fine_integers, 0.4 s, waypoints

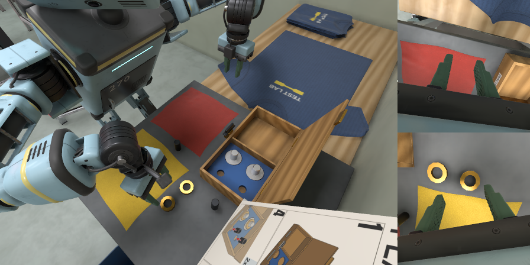R 511 -234 936, 22 9 -97, 30 -95 -1, 64. L 420 233 994, 0 0 -100, 100 -1 0, 36. Base. Camera 718 -310 1464, -38 44 -81, 77 63 -2
51122,-23372,93631,-30339,-4668,-3664,6421,42014,23301,99424,-22259,-22125,-35,3593,0,0,0

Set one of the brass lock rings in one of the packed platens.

50274,-25571,93174,-30209,-5165,-3939,6421,42027,23312,99575,-22263,-22127,-56,3593,-24,4,3
